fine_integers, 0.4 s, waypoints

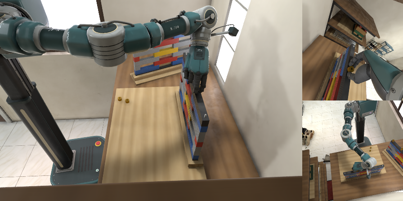R 660 -305 300, -1 -1 -100, -34 -94 1, 19, tips 15 30 124, 24 63 125, 6 64 125, -10 42 56, -22 42 51. Base. Camera 417 -797 743, 11 71 -70, 99 -17 -2
65965,-30461,29959,30832,-5338,-110,1935,1458,2958,12412,2409,6339,12505,626,6447,12534,-972,4183,5593,-2173,4169,5100,0,0,0

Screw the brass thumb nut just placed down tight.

65985,-30488,29847,31402,1090,4,2028,1468,2937,12412,2400,6330,12508,625,6456,12535,-999,4247,5583,-2104,4071,5181,2,-4,-4
